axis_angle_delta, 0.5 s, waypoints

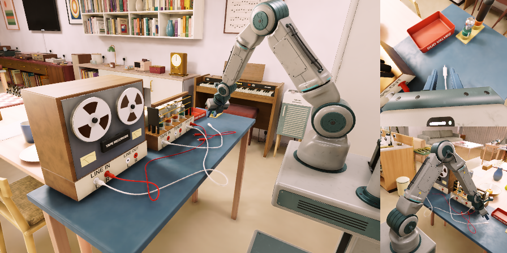R 578 -232 875, 46 -38 -80, -64 -77 -1, 30. Base. Camera 138 806 1264, 45 -81 -38, -87 -49 3

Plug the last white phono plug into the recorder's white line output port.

position: 0.7 -0.7 -5.8; rotation: 0.02 0.01 -1.00 2.1
base: 0.0 0.0 0.0
